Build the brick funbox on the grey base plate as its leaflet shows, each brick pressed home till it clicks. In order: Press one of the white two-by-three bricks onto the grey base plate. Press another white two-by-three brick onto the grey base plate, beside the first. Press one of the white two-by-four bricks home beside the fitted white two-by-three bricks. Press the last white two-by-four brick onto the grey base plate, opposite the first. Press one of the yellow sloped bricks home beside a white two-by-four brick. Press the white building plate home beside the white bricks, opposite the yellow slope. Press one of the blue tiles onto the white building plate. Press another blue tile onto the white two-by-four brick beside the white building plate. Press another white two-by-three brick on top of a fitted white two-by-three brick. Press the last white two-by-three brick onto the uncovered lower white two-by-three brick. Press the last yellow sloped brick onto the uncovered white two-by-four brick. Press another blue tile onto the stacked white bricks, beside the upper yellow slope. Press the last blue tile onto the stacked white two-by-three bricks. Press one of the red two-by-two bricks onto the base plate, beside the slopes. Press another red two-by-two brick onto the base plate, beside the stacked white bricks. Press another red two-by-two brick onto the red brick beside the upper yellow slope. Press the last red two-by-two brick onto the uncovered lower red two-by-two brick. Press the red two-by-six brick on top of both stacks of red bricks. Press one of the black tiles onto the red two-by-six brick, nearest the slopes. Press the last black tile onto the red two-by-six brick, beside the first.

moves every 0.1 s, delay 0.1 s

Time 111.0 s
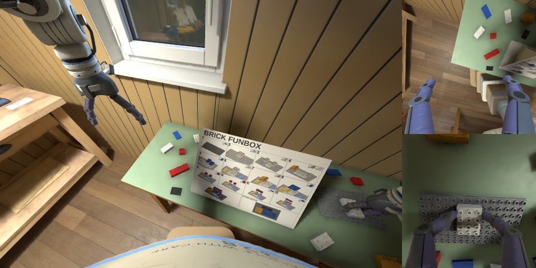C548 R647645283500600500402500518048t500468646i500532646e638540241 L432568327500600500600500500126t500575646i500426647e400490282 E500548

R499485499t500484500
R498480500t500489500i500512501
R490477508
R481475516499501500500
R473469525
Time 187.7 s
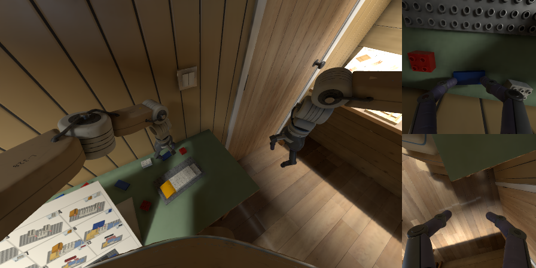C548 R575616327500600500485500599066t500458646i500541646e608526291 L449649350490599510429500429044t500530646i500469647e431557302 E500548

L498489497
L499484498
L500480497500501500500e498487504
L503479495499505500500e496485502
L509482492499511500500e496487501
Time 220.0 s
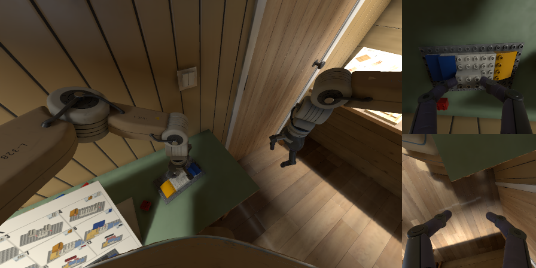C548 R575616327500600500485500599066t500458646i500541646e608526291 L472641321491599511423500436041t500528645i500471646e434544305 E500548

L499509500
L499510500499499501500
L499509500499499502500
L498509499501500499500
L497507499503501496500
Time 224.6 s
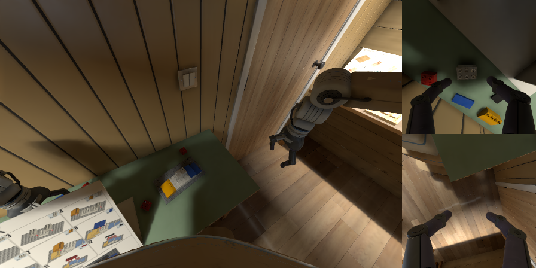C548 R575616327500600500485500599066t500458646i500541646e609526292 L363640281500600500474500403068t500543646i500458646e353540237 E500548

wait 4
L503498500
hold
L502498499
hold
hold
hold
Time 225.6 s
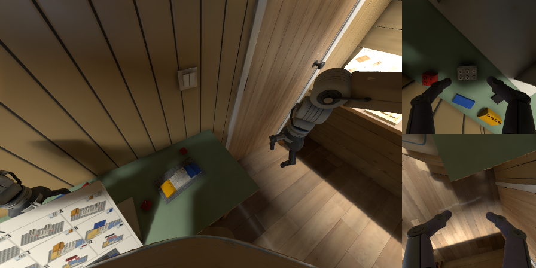C548 R575616327500600500485500599066t500458646i500541646e609526292 L364639282500600500474500403068t500543646i500458646e353540237 E500548

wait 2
L502505501t500495500i500505501
L502512502499501500500
L501515502t500495500
L501514500500501500500t500495500i500505500
L501510499t500495500i500505500
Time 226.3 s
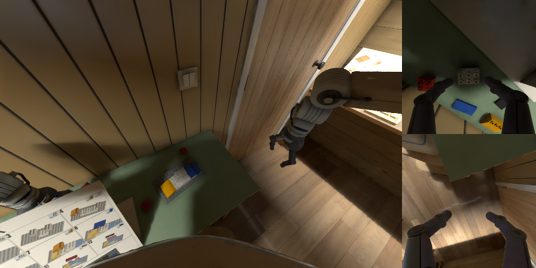C548 R575616327500600500485500599066t500458646i500541646e609526291 L364646282500600499473499404057t500537646i500463647e354541243 E500548

L501505499t500495500i500505500
L501502499t500495500i500505500
Lt500495500i500505500
Lt500495500i500505500
Lt500499500i500501500
L501497499t500491497i500515496
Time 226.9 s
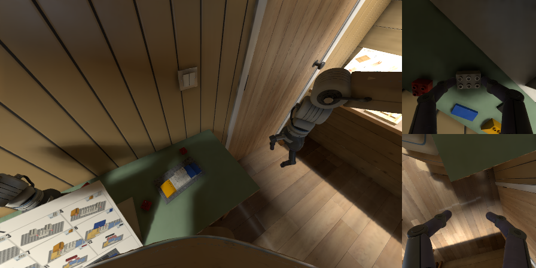C548 R575616327500600500485500599066t500458646i500541646e609526291 L364648282500600499473499404045t500530646i500469647e354541244 E500548

L501494499t500481494i500529490
L501489499t500474491i500538484
L501483499
L502478501t500474491
L509473505500501500500
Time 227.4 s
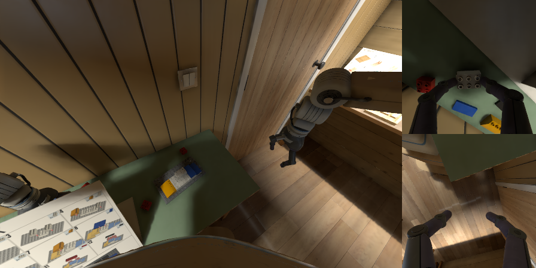C548 R575616327500600500485500599066t500458646i500541646e609526292 L364643283500600500473500404041t500529646i500471646e354540240 E500548

L518469512500502500500
L533473522500504500500
L546480531500506500500
L552488535499507500500
L554494536499508500500
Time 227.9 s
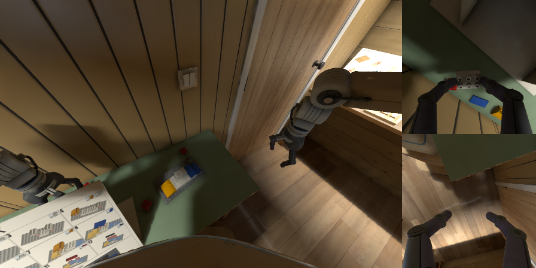C548 R575616327500600500485500599066t500458646i500541646e609526292 L380630294500600500466500406041t500528646i500471646e357537256 E500548

L557497534500510500500
L556498531500510499500
L558498527500511499500
L560498523501511500500e542499547
L561498518501511500500e546497542
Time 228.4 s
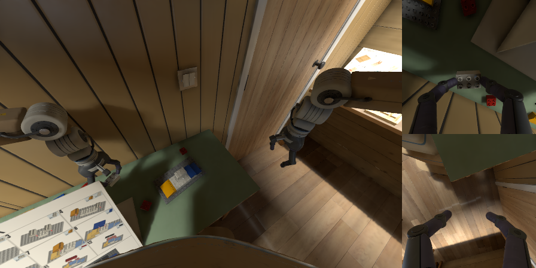C548 R575616327500600500485500599066t500458646i500541646e609526291 L411630311500600499449499414041t500528646i500471646e376537285 E500548

L562498513500512499500
L564499507500512499500
L566499503501511499500
L565499499501510500500e559494523
L563499497500509500500e561493518
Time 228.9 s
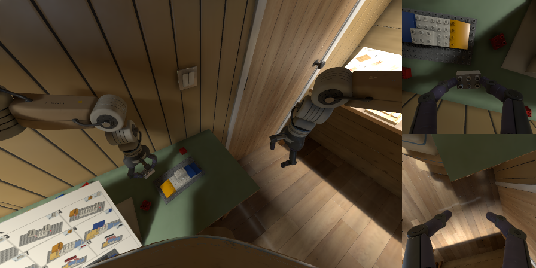C548 R575616327500600500485500599066t500458646i500541646e608525291 L445629317500600500432500426041t500528646i500471646e404536302 E500548

L564500497500508499500e560499512
L560504496500506499500
L544506497501504499500
L529507497501503499500
L514505498
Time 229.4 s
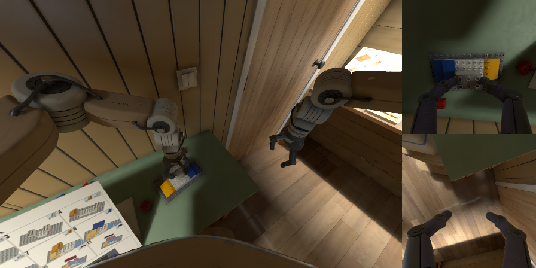C548 R575616327500600500485500599066t500458646i500541646e608526291 L475632316500600499424499435041t500528646i500471646e430539305 E500548

L503501499
hold
hold
hold
hold
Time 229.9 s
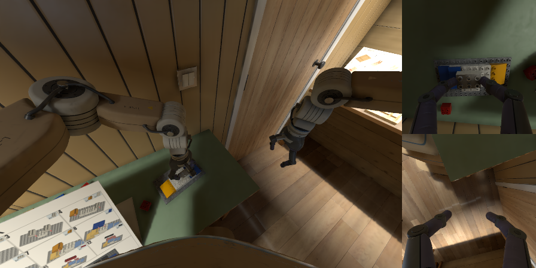C548 R575616327500600500485500599066t500458646i500541646e608526291 L477633316500600500424500436041t500528646i500471646e431539305 E500548

L498499499
L496499499
hold
hold
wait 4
L499504495500501500500
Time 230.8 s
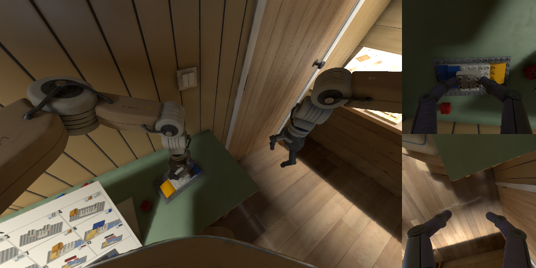C548 R575616327500600500485500599066t500458646i500541646e608526291 L477633316500600500424500436041t500528646i500471646e430539305 E500548

L499509493500502500500
L499511494
L499510498
L499508501
L499507502
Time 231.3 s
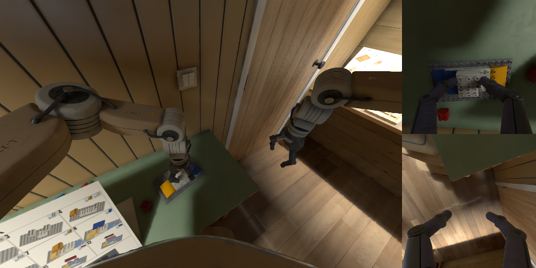C548 R575616327500600500485500599066t500458646i500541646e608526291 L477638314500600499422500437041t500528646i500471646e431543305 E500548

L499505501
L499503499
hold
hold
hold
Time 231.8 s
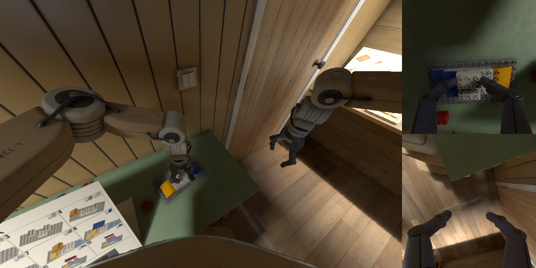C548 R575616327500600500485500599066t500458646i500541646e608526291 L477641315500600500423500437041t500528646i500471646e431544305 E500548

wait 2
L499503499
L499506499
L499507499
L499510499
L499509499499500501500
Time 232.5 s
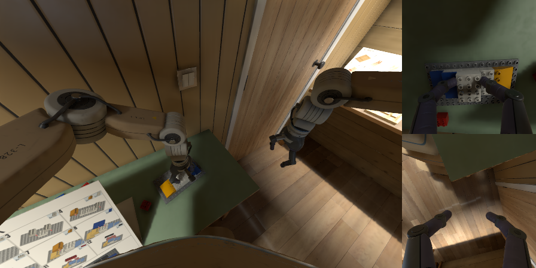C548 R575616327500600500485500599066t500458646i500541646e608526292 L477642316500600500423500437041t500528645i500471646e432546305 E500548

L499509498499500502500
L498509498501501499500
L498508498503501496500
L498503498502500498500
L498498498499500501500
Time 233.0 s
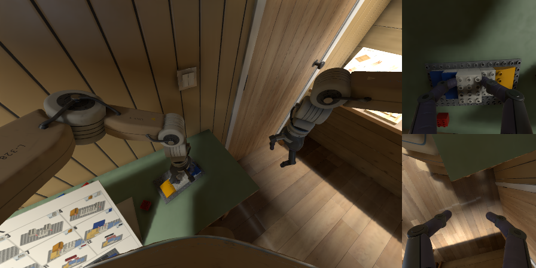C548 R575616327500600500485500599066t500458646i500541646e608526292 L477643316501600501422502437041t500529645i500471645e431546305 E500548

L499497498
hold
L499498498
hold
hold
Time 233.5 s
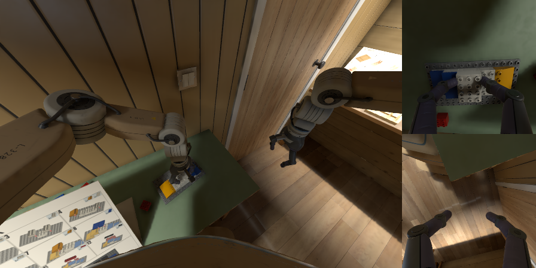C548 R575616327500600500485500599066t500458646i500541646e608526291 L477642315500600500422500437041t500529646i500472645e431546305 E500548

Lt500480494i500528491
L499497499t500493498i500510498
Lt500501500i500499500
L499496499t500503500i500497500
L499493499t500505500i500496500
L499490499t500507500i500493500
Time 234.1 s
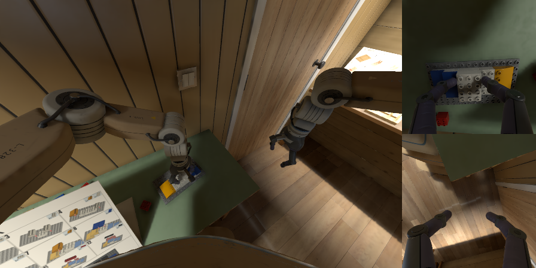C548 R575616327500600500485500599066t500458646i500541646e608526291 L477641315500600500422500437047t500533646i500469646e431545305 E500548

L499486499i500494501
L498480499t500503500i500496501e498486501
L493472499e494478502
L487465498e487470501
L478457497e480463498
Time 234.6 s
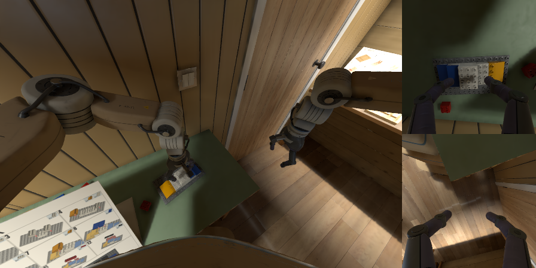C548 R575616327500600500485500599066t500458646i500541646e608526291 L474628315500600500422501437058t500538646i500463647e427535305 E500548

L470450497e472454494
L465448496e468453489
L463448496e465459485
L463449496e466459480
L462449496e468460475
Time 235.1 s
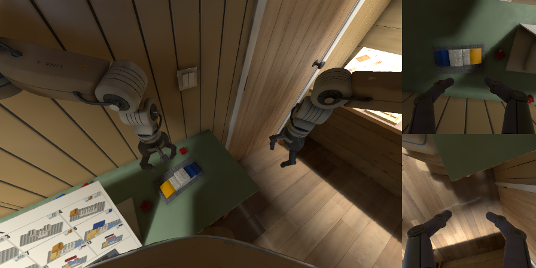C548 R575617327500600500485500599066t500458646i500541646e608526291 L457601314501600501422501437058t500538646i500463647e408510298 E500548

L462449496e470463472
L463450497e474465469
L463450497e477468467
L466455496e484472467
L474464497e491479474
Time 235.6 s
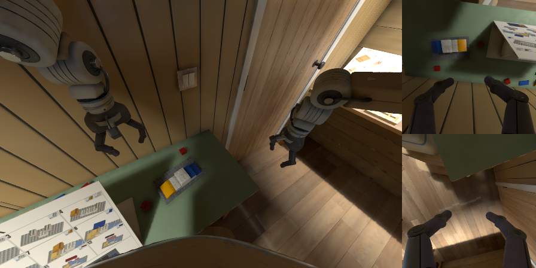C548 R575617327500600500485500599066t500458646i500541646e608526291 L437576312501600501422501437058t500538646i500463647e393492280 E500548

L482474498
L491487499
hold
hold
hold
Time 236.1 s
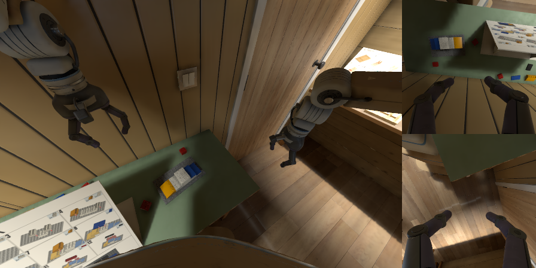C548 R575617327500600500485500599066t500458646i500541646e608526291 L432569312500600500422500437058t500538646i500463647e392489276 E500548

hold
hold
hold
L500499498
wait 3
B499502503
B496509514
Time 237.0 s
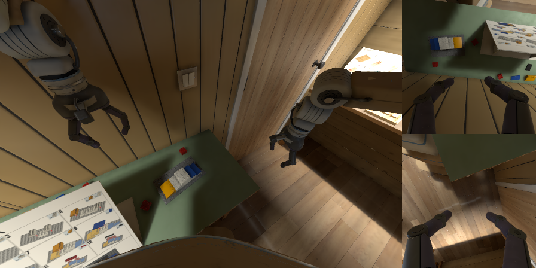C548 R575617327500600500485500599066t500458646i500541646e608526291 L433569312500600500422500437058t500538646i500463647e391489276 E500548

B492519528
B489528541
B485536553
B482542562
B479547569
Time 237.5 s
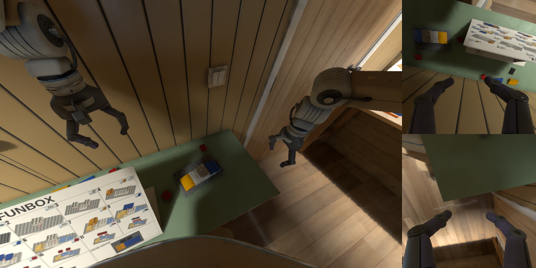C548 R574616327500600500485500599066t500458646i500541646e608526291 L432569312500600500422500437058t500538646i500463647e391489275 E500548

B478549573
B479547571
B480545567
B481542562
B485535552
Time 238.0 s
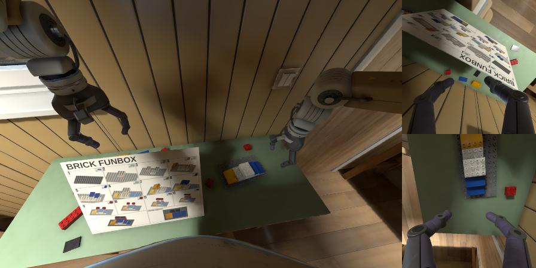C548 R575616327500600500485500599066t500458646i500541646e609526291 L433569312501600500422500437058t500538646i500463647e392489275 E500548

B489527539
B493517525
B497508512
B500507510
B503515520
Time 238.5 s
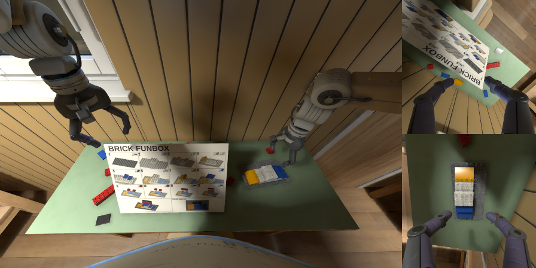C548 R575617327500600500485500599066t500458646i500541646e608526291 L433569312500600500422500437058t500538646i500463647e392489276 E500548

B504525533
B505535547
B506543558
B506549565
B506552570
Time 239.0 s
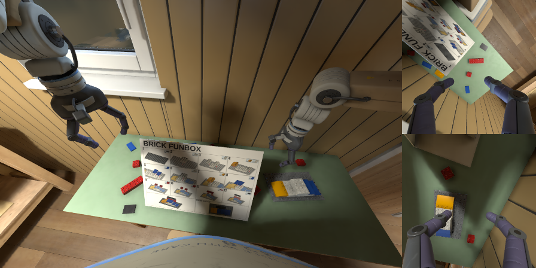C548 R574616327500600500485500599066t500458646i500541646e608526291 L432569312500600500422500437058t500538646i500463647e391489275 E500548

B506554573
B506553571
B505550567
B505543559
B505535547
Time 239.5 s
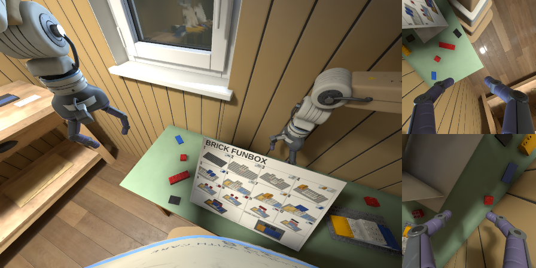C548 R576616327501600500485501599066t500458646i500541646e610526291 L433569312501600500422501437058t500538646i500463647e393489275 E500548

B504527535
B502516521
hold
hold
hold
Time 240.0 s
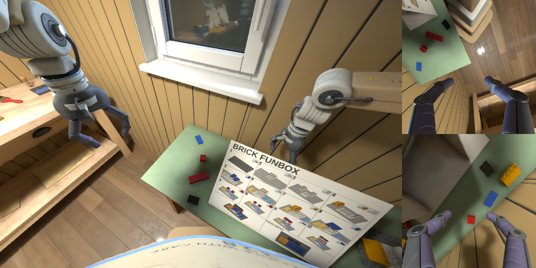C548 R576616327500600500485500599066t500458646i500541646e609526291 L433569312500600500422500437058t500538646i500463647e392489276 E500548

hold
hold
hold
hold
hold
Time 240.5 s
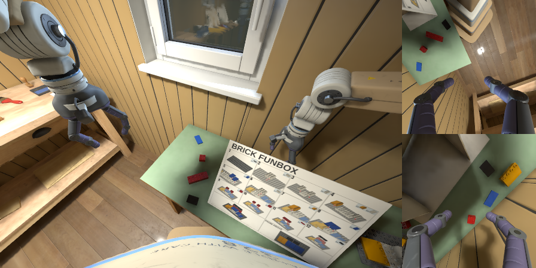C548 R575616327500600500485500599066t500458646i500541646e609526291 L433569312500600500422500437058t500538646i500463647e392489276 E500548

R494502506501489497500t500498500i500503500
R486506515502477494500
R476512525504464491500t500498500
R468517535507454489500
R464520539509453490500e449508521
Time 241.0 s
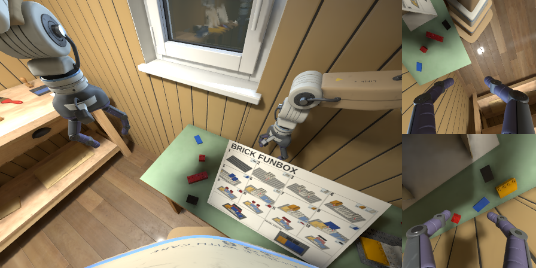C548 R566622338511599508439500579070t500456646i500543646e593527300 L433569312500600500422500437058t500538646i500463647e392489276 E500548

R464522541509457492500
R466524540508471495500
R470525535505486498500e458533508
R479524525
R489519513
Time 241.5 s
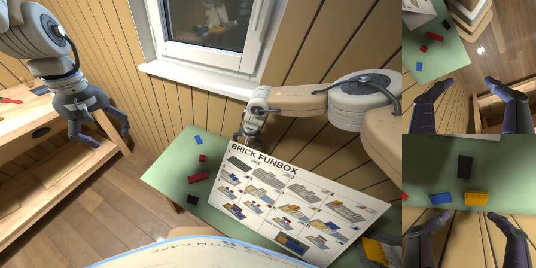C548 R550636358512597522410501544071t500456646i500543646e570540306 L433569312500600500422500437058t500538646i500463647e392489276 E500548

R496511505502500501500
hold
R501499499
hold
hold
hold
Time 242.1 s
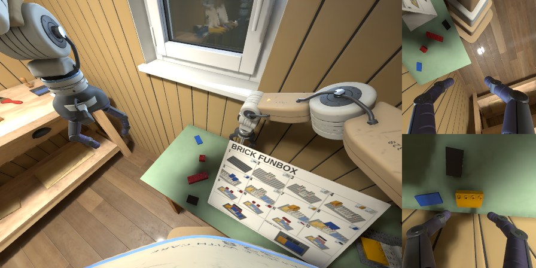C548 R549639360511597523410500544071t500456646i500543646e568542305 L433569312500600500422500437058t500538646i500463647e392489276 E500548

hold
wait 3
R501505498t500505500i500495500
R501512498
R500515498500499500500t500505500i500495500
R500515498t500505500i500495500
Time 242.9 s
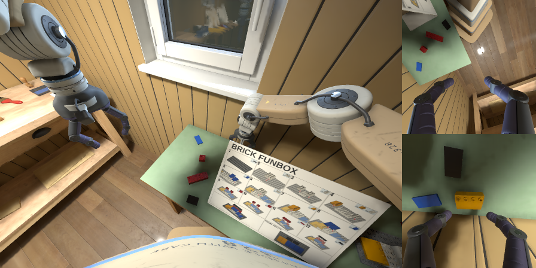C548 R549643360511597523410500544063t500460646i500540646e567546305 L433569312500600500422500437058t500538646i500463647e392489276 E500548

R500511498500500500500t500505500i500495500
R501506498t500505500i500495500
Rt500505500i500495500
R501500498t500505500i500495500
Rt500505500i500495500
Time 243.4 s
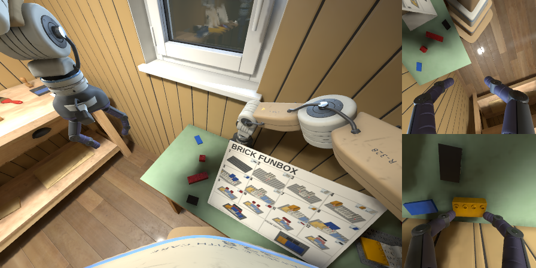C548 R549647359511597523410500544050t500467646i500534646e565549305 L433569312500600500422500437058t500538646i500463647e392489276 E500548

Rt500505500i500495500
Rt500505500
Rt500501500i500499500
Rt500504499i500494499
Rt500507498i500489498
Rt500509498i500486497
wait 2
R501494498
R501489498
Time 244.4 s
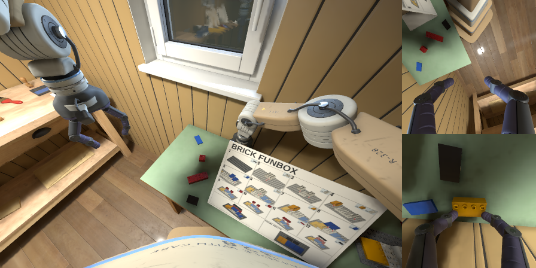C548 R549647359511597523410500544044t500471646i500532647e566549305 L433569312500600500422500437058t500538646i500463647e392489276 E500548

R501483499
R501479498500499500500
R503477494500495500500
R507479488500489500500
R513481476499480500500
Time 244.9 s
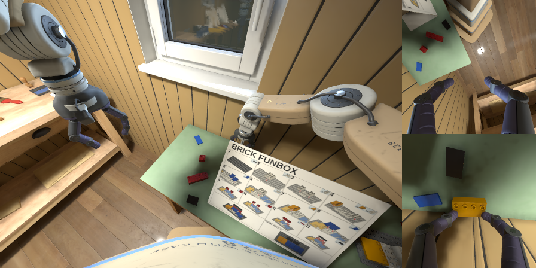C548 R549638358510597524408500539044t500471646i500532647e574540305 L433569312500600500422500437058t500538646i500463647e392489276 E500548

R518485466499472500500
R523489461499464500500
R527493461499459500500e560494477
R532495465499456500500e559498471
R536495471499455501500e555502466
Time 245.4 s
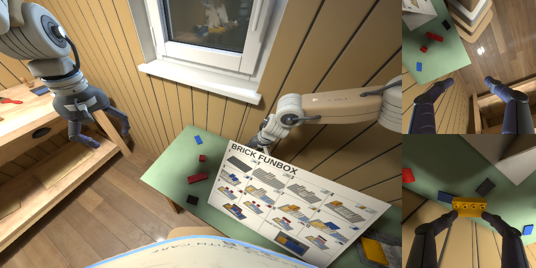C548 R560632341495597526402501479044t500471646i500531647e603532295 L433569312500600500422500437058t500538646i500463647e392489276 E500548

R540494474499454501500e550502463
R541495477500456500500e539503466
R537496482500462500500e526502474
R532496486499468500500
R524496489499476500500
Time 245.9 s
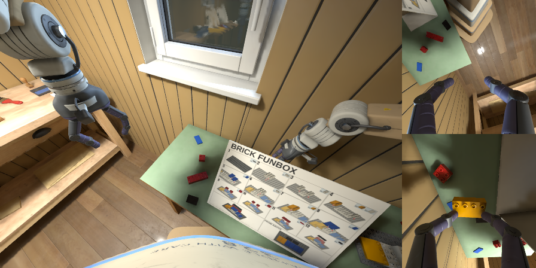C548 R580630329478597514445500416044t500471646i500531647e622533279 L433569312500600500422500437058t500538646i500463647e391489276 E500548

R514496494500485500500
R507498496500492499500
R502498498
hold
hold
